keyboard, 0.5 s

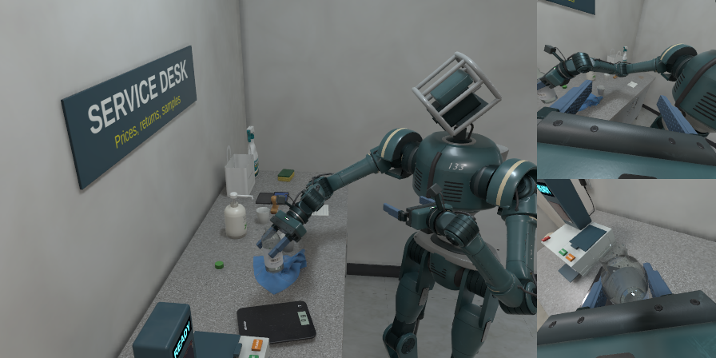R -36 748 1227, -71 53 -47, -56 -2 83, 56. L 354 586 1167, -38 10 92, 93 4 37, 110. Camera 958, -2 39 92, 100 4 0

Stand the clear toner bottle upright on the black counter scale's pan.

R> a3 f47 s101 k4 q10 j3 x8
